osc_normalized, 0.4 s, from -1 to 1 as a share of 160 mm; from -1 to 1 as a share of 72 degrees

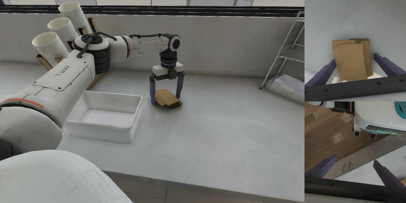R 274 -135 358, 0 0 -100, 0 100 0, 128. L 587 422 18, -1 0 -100, 94 -35 -1, 128. Base. Head 45 36. Camera 132 62 413, 57 57 -58, 71 -71 0

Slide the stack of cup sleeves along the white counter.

[0.000, 0.000, 0.000, 0.000, 0.000, 0.000, -1.00, -0.004, 0.002, -0.044, 0.000, 0.000, 0.000, -0.56, 0.000, 0.000, 0.000, 0.000, 0.000]
